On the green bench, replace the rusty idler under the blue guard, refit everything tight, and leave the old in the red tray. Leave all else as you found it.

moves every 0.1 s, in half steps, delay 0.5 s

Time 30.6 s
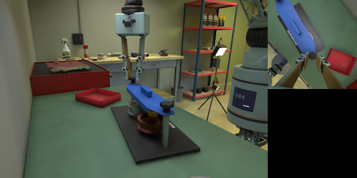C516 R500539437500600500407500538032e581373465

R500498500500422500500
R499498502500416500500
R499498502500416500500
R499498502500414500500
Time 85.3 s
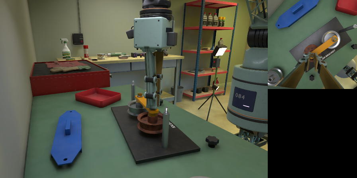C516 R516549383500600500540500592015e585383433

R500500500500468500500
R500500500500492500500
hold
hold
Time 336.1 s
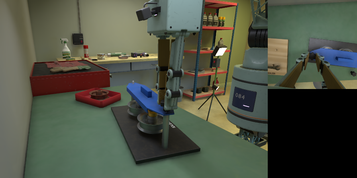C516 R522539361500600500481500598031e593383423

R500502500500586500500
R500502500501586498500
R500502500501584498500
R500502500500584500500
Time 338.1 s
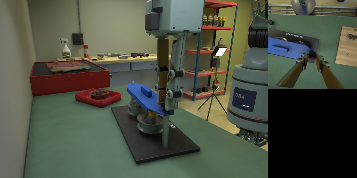C516 R522540361500600500535500406031e593384423

R500502500499582502500
R500502500500582500500
R500502500500582500500
R499502502499584502500
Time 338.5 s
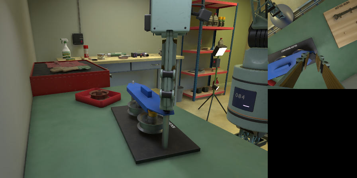C516 R522540361500600500468500405031e592384423

R499500502502586501500
R500500500502586501500
R500500500500584500500
R500500500500582500500
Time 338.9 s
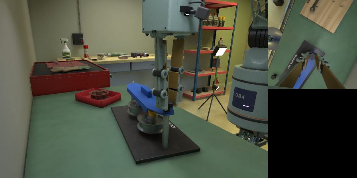C516 R522540361500600500425500433031e592384423

R499500502502584501500
R499500502502586501500
R500500500502568501500
R500500500502534501500
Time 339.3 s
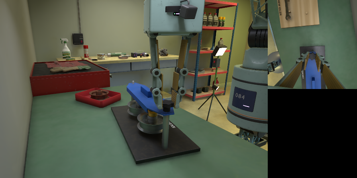C516 R522540361500600500400500497031e592384423

hold
hold
R499500502500500500513
hold
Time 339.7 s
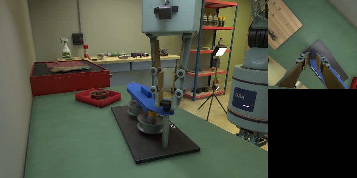C516 R522540361500600500416500555031e592384423

hold
hold
hold
hold
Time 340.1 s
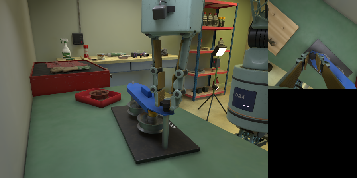C516 R522540361500600500421500561031e592384423

R500500500
hold
R501500498502494501500
R500500500500466500500
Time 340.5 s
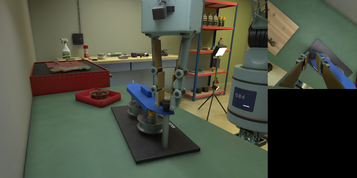C516 R522540361500600499421501561031e592384423

R500500500500434500500
R499500502500418500500
R500500500500416500500
R500500500500416500500
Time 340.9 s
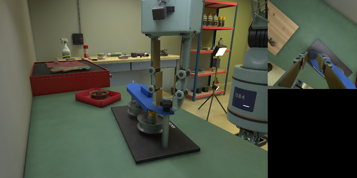C516 R522540361500600500421500561044e592384423

R500500500500418500500
R501500498500418500500
R500500500500416500500
R500500500500416500500
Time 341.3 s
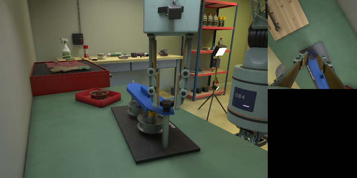C516 R522540361500600500404500526044e592384423

R500500500500418500500
R500500500500416500500
R500500500500416500500
R500500500500418500500
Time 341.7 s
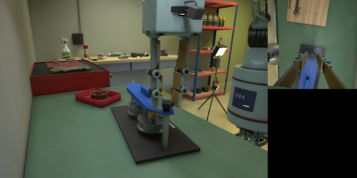C516 R522540361500600500409500460044e593384423

R500500500500418500500
R500500500500416500500
R500500500500416500500
R500500500500418500500
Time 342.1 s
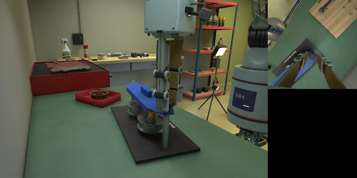C516 R522540361500600500449500414044e593384423

R500500500500418500500
R500500500500416500500
R500500500500416500500
R500500500500416500500
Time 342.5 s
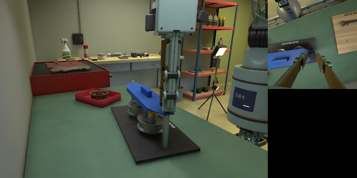C516 R522540361500600500507500400044e593384423

R500500500500418500500
R500500500500418500500
R500500500500418500500
R500500500500416500500
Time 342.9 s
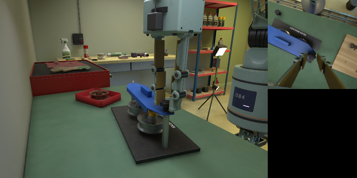C516 R522540361500600500563500422044e593384423

R500500500500416500500
R500500500500416500500
R500500500500436500500
R500500500500468500500
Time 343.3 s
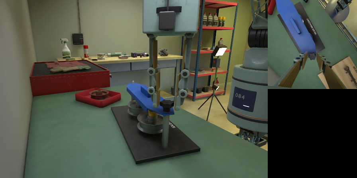C516 R522540361500600500593500464044e592384423

hold
hold
R500500500499502502460
R500500500499500502460
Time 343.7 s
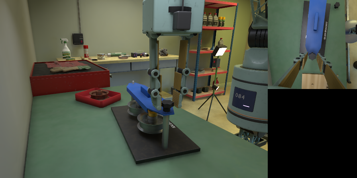C516 R522540361500600500597500525044e592384423

R500500500500500500460
R500500500501500498465
hold
hold
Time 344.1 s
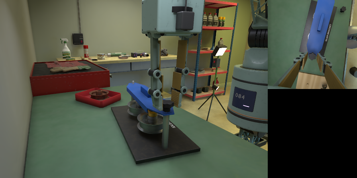C516 R522540361500600500592500538044e592384423

hold
hold
R500500500500518500500
R500500500500552500500
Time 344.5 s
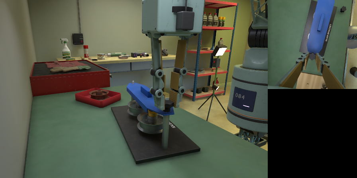C516 R522540361500600500592500538031e592384423

R500500500500576500500
R500500500500582500500
R500500500500582500500
R500500500500584500500
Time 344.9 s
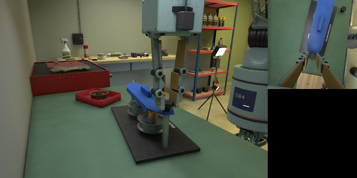C516 R522540361500600500592500538031e592384423

R500500500500584500500
R500500500500584500500
R500500500500582500500
R500500500500582500500
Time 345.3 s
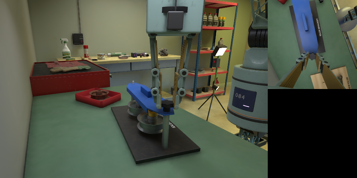C516 R522540361500600500600500493031e593384423

R500500500500584500500
R500500500500584500500
R500500500500584500500
R500500500500584500500
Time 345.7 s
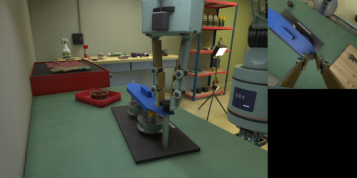C516 R522540361500600500572500431031e593384423

R500500500500584500500
R500500500500584500500
R500500500500582500500
R500500500500582500500
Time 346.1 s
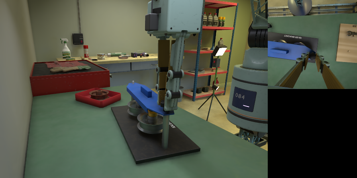C516 R522540361500600500520500402031e593384423

R500500500500582500500
R500500500500584500500
R500500500500584500500
R500500500500584500500
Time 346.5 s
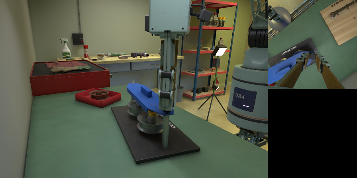C516 R522540361500600500460500408031e593384423

R500500500500582500500
R500500500500584500500
R500500500500584500500
R500500500500584500500
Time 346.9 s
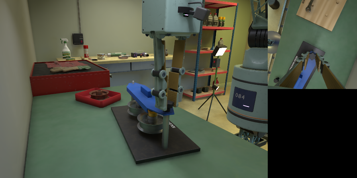C516 R522540361500600500415500448031e592384423

R500500500500582500500
R500500500500576500513
R500500500500550500500
hold
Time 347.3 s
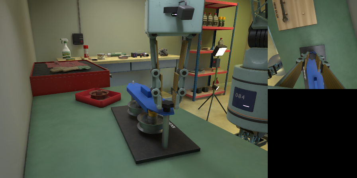C516 R522540361500600500400500506031e592384423

hold
hold
hold
R500500500500494500500
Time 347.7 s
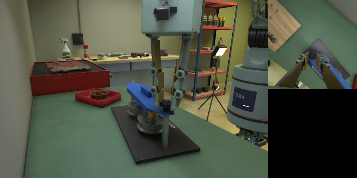C516 R522540361500600500416500554031e592384423

R500500500500466500500
R500500500500436500500
R500500500500420500500
R500500500500416500500
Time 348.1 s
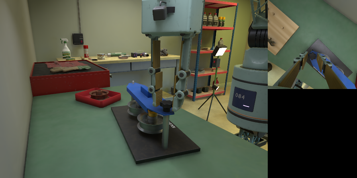C516 R522540361500600500421500561044e592384423

R500500500500416500500
R500500500500416500500
R500500500500416500500
R500500500500416500500
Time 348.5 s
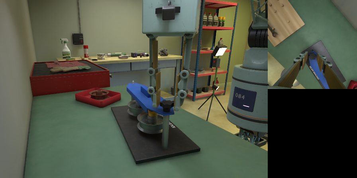C516 R522540361500600500406500534044e592384423

R500500500500418500500
R500500500500418500500
R500500500500418500500
R500500500500416500500
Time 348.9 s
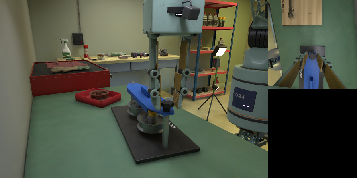C516 R522540361500600500404500474044e592384423

R500500500500416500500
R500500500500418500500
R500500500500418500500
R500500500500416500500
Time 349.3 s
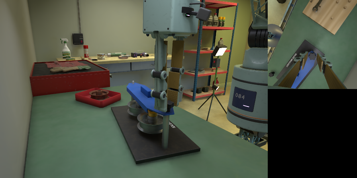C516 R522540361500600500436500423044e593384423

R500500500500416500500
R500500500500416500500
R500500500500418500500
R500500500500418500500
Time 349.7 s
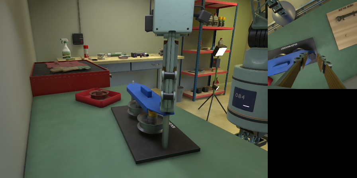C516 R522540361500600500484500401044e593384423

R500500500500416500500
R499500502500416500500
R499500502500418500500
R500500500500418500500
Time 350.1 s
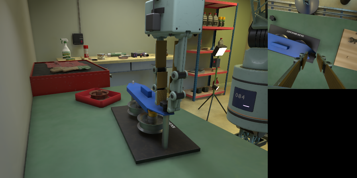C516 R522540361500600500550500413044e593384423

R501500498500418500500
R500500500500416500500
R500500500500416500500
R500500500500436500500
